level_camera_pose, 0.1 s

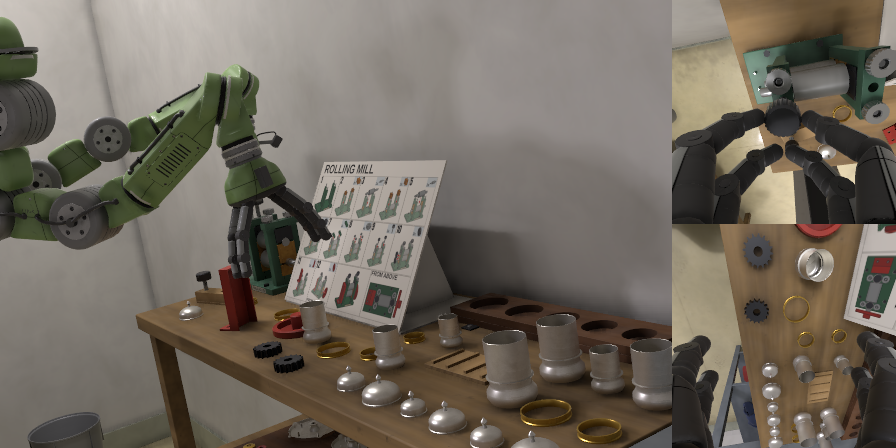R -131 246 1329, 20 98 -5, 84 -14 52, 126, tips 18 -74 147, 18 74 147, -18 74 147, -18 -74 147. L -241 226 1930, -10 99 -3, 33 0 -94, 31, tips 18 23 146, 18 -25 147, -18 -8 147, -18 9 147. Base. Camera 430, -3 16 99, 98 17 0
R467562582520598495584486552126t500500500i500500500m500500500r500500500 L440556733490599497533500406031t500500500i500500500m500500500r500500500 B500500500

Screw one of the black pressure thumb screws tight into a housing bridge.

L440556733490599497533500405028t500497499i500505498m500507498r500493498
